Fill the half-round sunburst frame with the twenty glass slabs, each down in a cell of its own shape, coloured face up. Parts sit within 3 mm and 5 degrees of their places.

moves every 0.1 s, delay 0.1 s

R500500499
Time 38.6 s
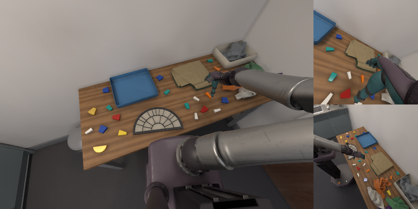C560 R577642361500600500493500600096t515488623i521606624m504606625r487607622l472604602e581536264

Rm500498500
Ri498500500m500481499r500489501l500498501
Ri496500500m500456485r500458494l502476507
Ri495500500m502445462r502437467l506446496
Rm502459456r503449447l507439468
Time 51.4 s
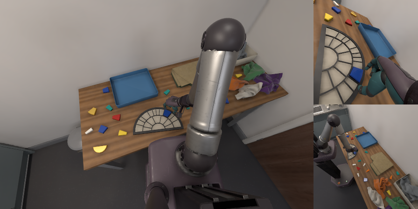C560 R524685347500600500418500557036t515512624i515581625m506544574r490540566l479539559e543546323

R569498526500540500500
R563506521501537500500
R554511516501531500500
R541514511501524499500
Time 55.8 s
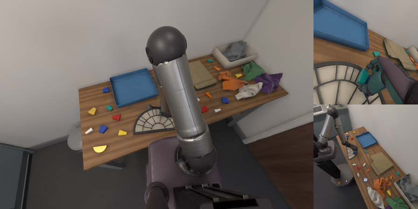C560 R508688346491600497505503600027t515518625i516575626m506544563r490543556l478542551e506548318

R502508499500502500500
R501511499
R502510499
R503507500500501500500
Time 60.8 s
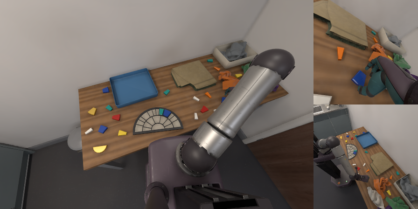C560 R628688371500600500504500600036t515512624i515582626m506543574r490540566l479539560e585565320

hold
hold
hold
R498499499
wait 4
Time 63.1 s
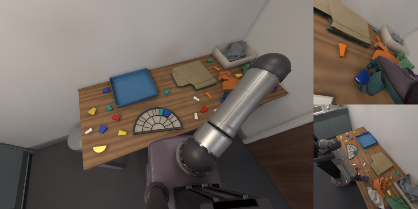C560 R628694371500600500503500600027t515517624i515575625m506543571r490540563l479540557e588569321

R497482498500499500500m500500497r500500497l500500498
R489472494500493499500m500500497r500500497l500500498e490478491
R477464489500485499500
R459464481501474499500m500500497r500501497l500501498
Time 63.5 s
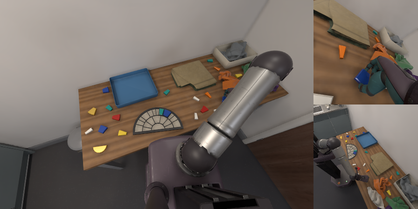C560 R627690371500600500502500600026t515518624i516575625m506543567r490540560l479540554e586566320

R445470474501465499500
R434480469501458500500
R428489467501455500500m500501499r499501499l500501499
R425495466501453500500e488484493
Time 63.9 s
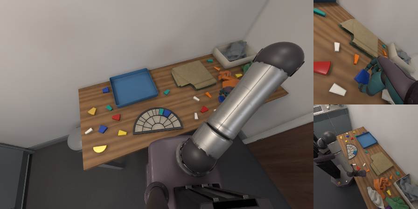C560 R613680364502600501470499595026t515518624i516575625m506543564r490541557l479541552e581556315

R424498465501453500500
R423499464501452501500m500501499r500502499l500501499
R423499463501452501500
R422499462501452501500
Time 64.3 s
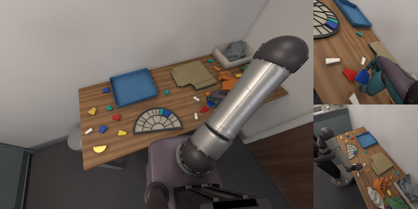C560 R590679354501600503428499569027t515518624i516575625m506544563r490542557l478542551e576551314

R421499462501452501500e477489503
R421500461501453501500
R422501459501454502500
R425505458501455502500
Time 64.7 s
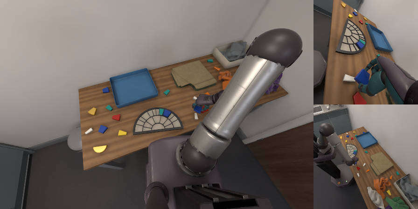C560 R566679343499600504403498525027t515518624i516575625m506545563r490543556l478542551e569547314

R429509459501458502500
R439514463501463501500
R450517468500470501500
R464517475500478501500e491512517
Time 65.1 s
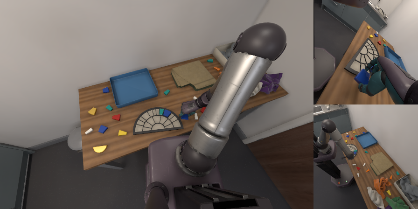C560 R543682331496600504402497479027t515518624i516575625m506545563r490543556l478542551e561546318

R476515482500485501500
R487510489500491501500t502515498
hold
hold
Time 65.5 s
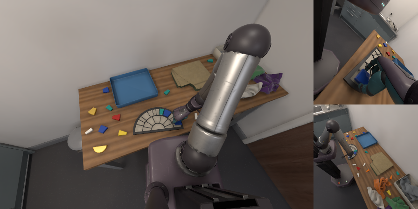C560 R534687325494600503408496460027t515518624i516575625m506545563r490543556l478542551e559550323

hold
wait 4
R501500500
hold
hold
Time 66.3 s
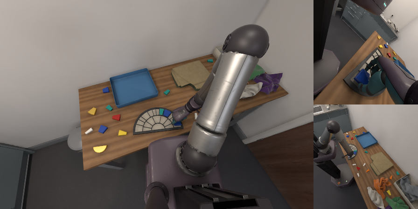C560 R533687324494600503409496459027t516518624i516575625m506545563r490543556l478542551e559550324

R501499499
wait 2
R500504498
R500509498
R500511498
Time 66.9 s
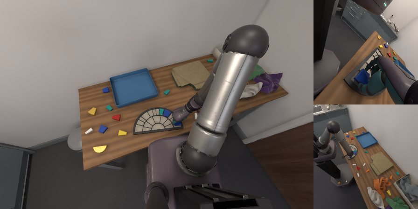C560 R533688324494600503409496459027t516518624i516575625m506545563r490543556l478542551e559551324

R500510499
R502507498
R503504497500500499500
R502503498499500496500
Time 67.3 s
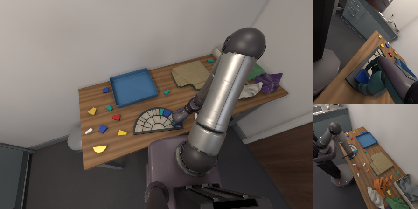C560 R533691324494600503409496459027t516518624i516575625m506545563r490543556l478542551e560554326

R500503499497500494500
R499502500497500494500
R499501500t501511498i501489498
Rt500504500i500496500
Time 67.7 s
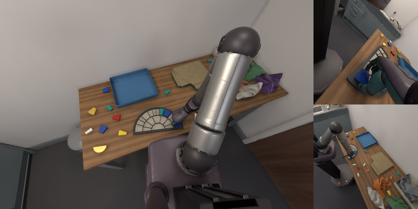C560 R534692324499600501409499459027t516518624i515575625m506545563r490543556l478542551e557554327

Rt500499500i500501500
Rt500497500i500503500
Rt500495500i500505500
Rt500494500i500505500m500499505r500498504l501498503
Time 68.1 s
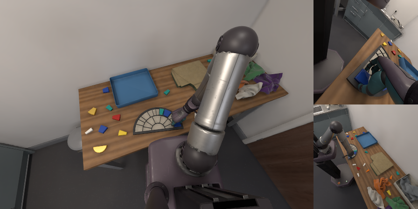C560 R534692324500600500409500459031t516515624i515578625m506545563r490543556l478542551e556554328

Rt499496500m500499506r500499504l501497504
Rt499499500m500500506r500498507l500499504
Rm500500506l500499502
Rm500500505r500500503l500500502
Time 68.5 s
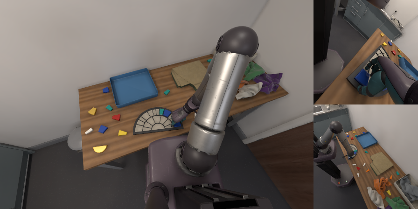C560 R534692324500600500409500459037t515511624i515582625m506544569r490541562l478540555e556554328

Rm500499504r500500502
Rr500500502l500500502
Rm500500501r500500502
Rl500500502
Rr500500501
R500498499
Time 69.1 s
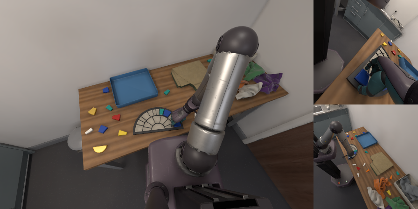C560 R534692324500600500409500459036t515511624i515582625m506544574r490541566l478540558e556554328

R501491499500501500500l501500501
R503481501500502500500t500506500i500494500l501499501
R515472509500510500500t500512500i500488500
R529468517500519500500i500488500
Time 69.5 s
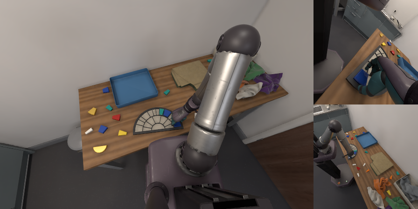C560 R534689324500600500408500460032t515514625i515579625m506544574r490540566l479539559e555552326

R549471526500530500500t500503500i500499500e519482472
R564477532500539500500t500504499i500495499m500500499r500500499l500500499
R575485533500545500500t500503500i500496500m500500501r500499500l500501500
R579492531500548500500m500500501r500499500l500500501
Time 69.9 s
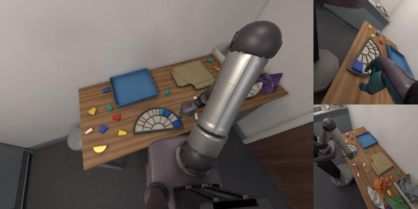C560 R549680332500600500400500491019t515523624i515570625m506544574r490540566l479539559e559545318

R580496527500549500500t500501500i500499500m500500501r500500501l500500501
R580498523501549500500t501508498i501493498m500500498r500501498l500500499e535508488
R578499520501550500500t500501500i499500500m500500499r500501500l501500500e533508487
R576500518501550500500e529508488
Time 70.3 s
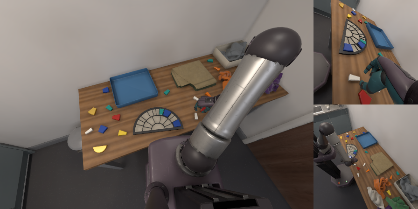C560 R573679341500600499410500543011t515528623i516565624m506544574r490540565l478539559e569547314

R572503516501549500500i499503501m500500501r500500501e525509490
R568507515500547499500e523510493
R560512512500542499500e522513497
R550518510500537499500
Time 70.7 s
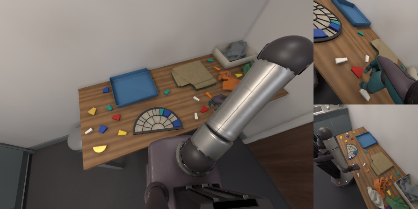C560 R596680347500600500443500582014t515526624i515567625m506543574r490540566l479539560e577550311

R537521507501528499500
R524521505501519499500
R513515502
R505509500500505500500
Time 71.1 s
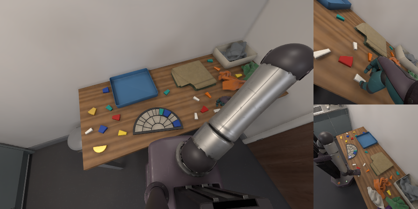C560 R608687349500600500470500595015t515526624i515567625m506543574r490540566l479539560e584555311

hold
hold
hold
hold
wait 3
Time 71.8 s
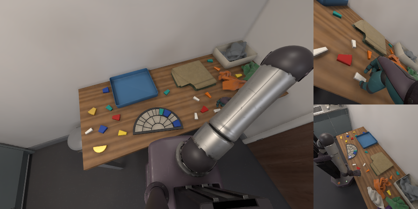C560 R609688349500600500473500596015t515526624i515567625m506543574r490540566l479539560e585557312

R498499500
hold
hold
R499499499
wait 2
R500504499
R500510499
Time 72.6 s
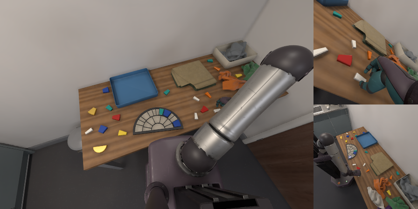C560 R608688350500600500473500596015t515526624i515567625m506543574r490540566l479539560e585557312

R500514499
R499515499t500502500i500499500
R499512499t501506499i501495499m500500499r500500499l500500499
R499509499t500505500i500495500m500500501r499500500l499500500
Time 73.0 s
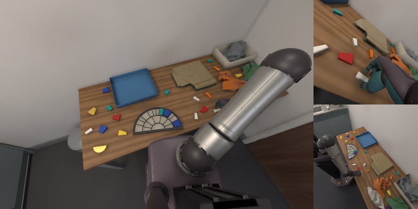C560 R608692349499600500473500596013t515527624i515567625m506543574r490540566l479539560e587559313

Rt500504500i500496500r499500500
Rt499503500i500497500m500500501r500500501
Rt500498500i501495500l501500500
Rt500502499i500497499m500500499
